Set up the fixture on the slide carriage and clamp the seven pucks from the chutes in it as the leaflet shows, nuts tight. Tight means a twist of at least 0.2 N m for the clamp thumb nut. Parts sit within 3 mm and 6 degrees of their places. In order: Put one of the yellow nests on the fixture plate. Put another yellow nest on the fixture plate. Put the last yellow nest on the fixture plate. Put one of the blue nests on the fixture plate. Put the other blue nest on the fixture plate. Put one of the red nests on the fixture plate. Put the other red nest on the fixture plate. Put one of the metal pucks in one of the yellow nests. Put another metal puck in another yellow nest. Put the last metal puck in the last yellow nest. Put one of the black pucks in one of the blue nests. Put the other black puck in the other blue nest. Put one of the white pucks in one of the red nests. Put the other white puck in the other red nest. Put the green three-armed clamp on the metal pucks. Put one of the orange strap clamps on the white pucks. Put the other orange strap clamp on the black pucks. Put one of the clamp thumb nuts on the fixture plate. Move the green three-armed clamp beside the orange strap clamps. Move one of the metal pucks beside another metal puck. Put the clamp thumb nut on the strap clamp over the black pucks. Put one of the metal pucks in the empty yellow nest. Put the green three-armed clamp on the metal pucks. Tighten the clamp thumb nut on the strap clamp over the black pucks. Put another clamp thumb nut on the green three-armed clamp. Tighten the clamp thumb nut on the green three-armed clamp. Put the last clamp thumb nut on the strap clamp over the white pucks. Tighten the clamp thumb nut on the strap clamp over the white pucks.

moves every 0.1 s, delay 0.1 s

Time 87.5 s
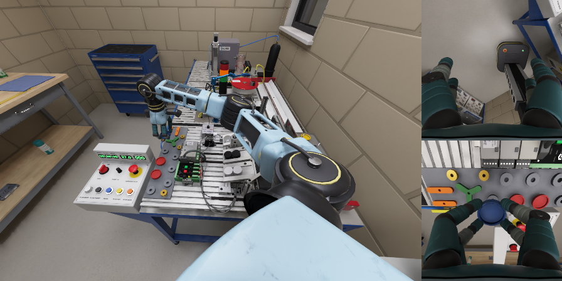C546 R453605367499600501499501400025t519479630i519520630m481521630r481478630e526563343 L390567233500600500569500572112t519566631i519434631m481434631r481566631e395541163 E454546

R571483501499493499500
R573487501499493499500
R574489501499493499500
R574490501499493499500
R574490501499493499500
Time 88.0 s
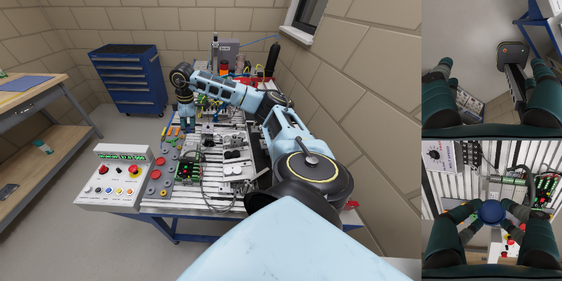C546 R483599368499600501509501400025t519479630i519520630m481521630r481478630e554561342 L389567233500600500569500572112t519566631i519434631m481434631r481566631e395541163 E454546

R574490500499493499500
R573489500499493499500
R573488500499493499500
R573487501499493499500
R573487501499493499500
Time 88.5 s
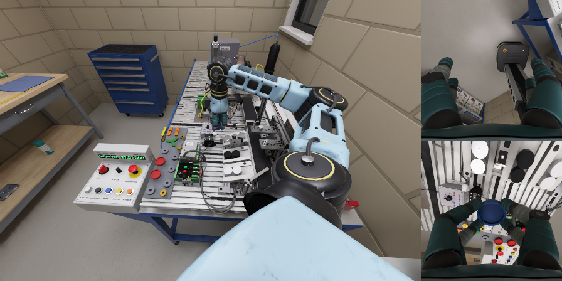C546 R513595368499600501519501402025t519479630i519520630m481521630r481478630e579553331 L389566233500600500569500572112t519566631i519434631m481434631r481566631e394541163 E454546

R572486500499493499500
R572485500500493499500
R572484500500493499500e531484459
R571483501500493499500e526488461
R571483501500493499500e521491464
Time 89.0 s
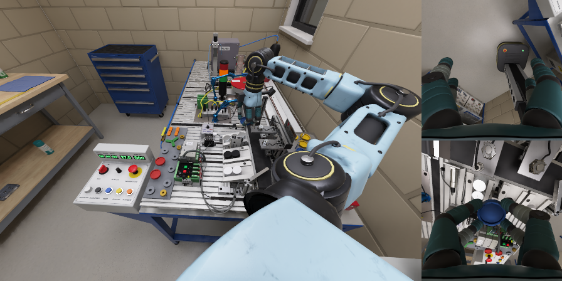C546 R543589369499600500529500404025t519479630i519520630m481521630r481478630e595544314 L389566233500600500569500572112t519566631i519434631m481434631r481566631e394541163 E454546

R571484500500493499500e517492467
R571485500500494499500
R571486499500494499500
R572489498500493499500
R573494497500493499500
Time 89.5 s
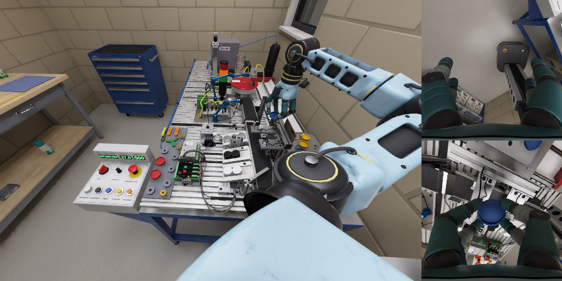C546 R572583370499600500538500408025t519479630i519520630m481521630r481478630e601541300 L389567233500600500569500572112t519566631i519434631m481434631r481566631e394541163 E454546

R571501496500493499500e507502479
R563517496500494499500
R551535496500495499500
R533553497
R517563498
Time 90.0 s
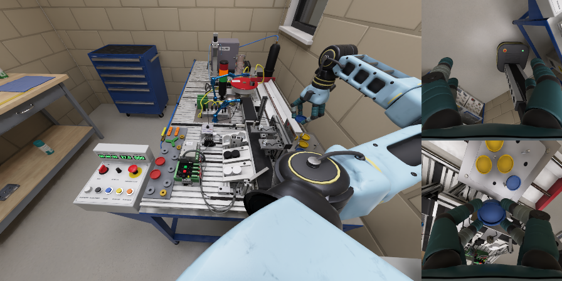C546 R597592369499600499546500411025t519479630i519520630m481521630r481478630e603543293 L389566234500600500569500572112t519566631i519434631m481434631r481566631e394541163 E454546

R506567499e502513499
R501565499
R500554499
R500541499
R500524499
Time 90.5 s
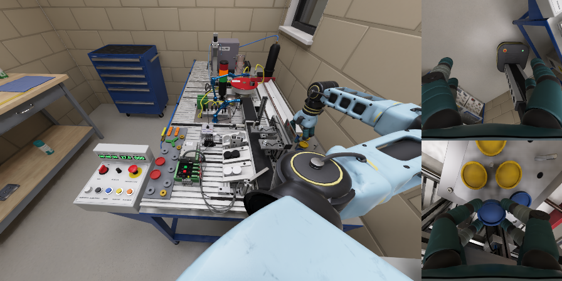C546 R598618369500600499546499411025t519479630i519520630m481521630r481478630e604547294 L389567234500600500570500572112t519566631i519434631m481434631r481566631e394541163 E454546

hold
hold
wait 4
R499499498
R498499498
hold
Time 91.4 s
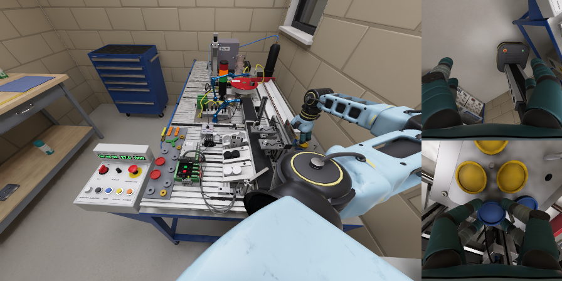C546 R598620369500600500546500411025t519479630i519520630m481521630r481478630e604547295 L389567234500600500570500572112t519566631i519434631m481434631r481566631e394541163 E454546

hold
hold
R500500499
R501502499
R501504498
R501505498
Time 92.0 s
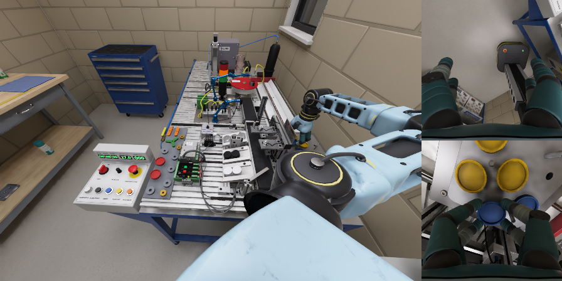C546 R598621369500600500546500411025t519479630i519520630m481521630r481478630e604547295 L389567234500600500570500572112t519566631i519434631m481434631r481566631e394541163 E454546

R500505498
R500505499
R500505499
R500505499
R500505499
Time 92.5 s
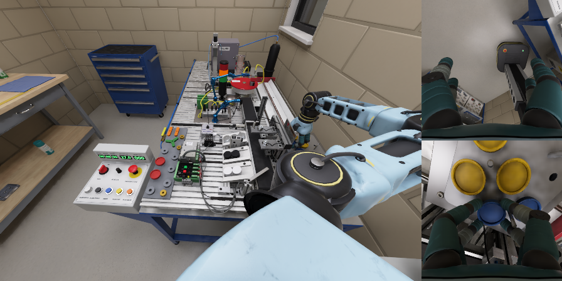C546 R598624369500600500546500411025t519479630i519520630m481521630r481478630e603548295 L389567234500600500570500572112t519566631i519434631m481434631r481566631e394541163 E454546

R500505499
R500505499
R500504499
hold
hold
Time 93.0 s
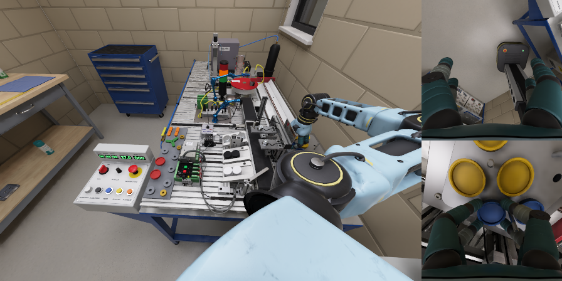C546 R598625369500600500546500411025t519479630i519520630m481521630r481478630e603548296 L389567234500600500570500572112t519566631i519434631m481434631r481566631e394541163 E454546

R500502499
R500500500
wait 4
R501499499t500508498i500486496m500487496r500513496
R501498499t500503500i500495499m500495499r500505499
R501497499t500499500i500501500m500501500r500499500
R500495499t500497500i500503500m500503500r500497500
R500487499i500503500m500503500r500497500
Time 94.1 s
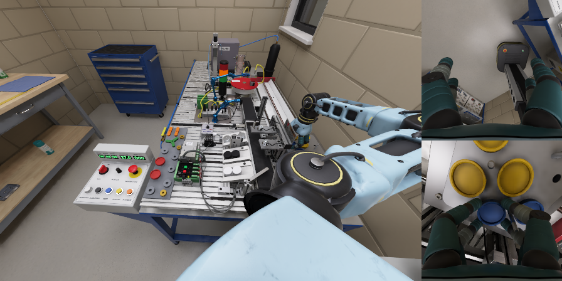C546 R598624369500600500546500411030t519477631i519523631m481524631r481476631e603548296 L389567234500600500570500572112t519566631i519434631m481434631r481566631e394541163 E454546

R500476499t500498500
R500459499
R500445499t500498500i500502500m500501500e501491492
R500435498i500502500m500501500r500499500e501491492
R498431498t500496500i500505500m500504500r500496500
